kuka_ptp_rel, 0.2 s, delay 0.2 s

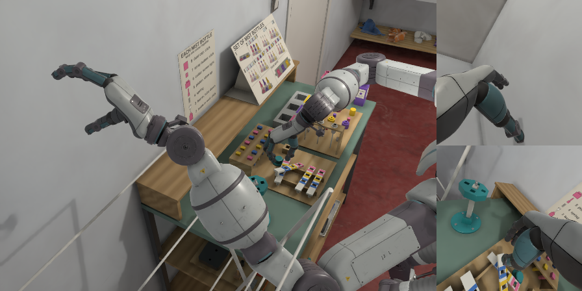R joints 100 35 -81 122 46 -77 59, 631 54 157, 1 1 -100, 88 47 1, 33, tips 22 31 153, 34 85 155, 9 84 155. L joints 83 56 -10 88 8 -29 33, 866 667 702, 91 37 -18, -20 0 -98, 119, tips 21 14 152, 30 -130 154, 6 -130 154. Torso joints 442. Camera 232 1080 1158, 42 -63 -65, -85 -53 -4

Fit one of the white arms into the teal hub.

R: PTP_REL {A1 -2.67, A2 0.16, A3 -0.14, A4 -0.04, A5 -3.62, A6 -4.42, A7 7.29}
R: GRIP(33.3)
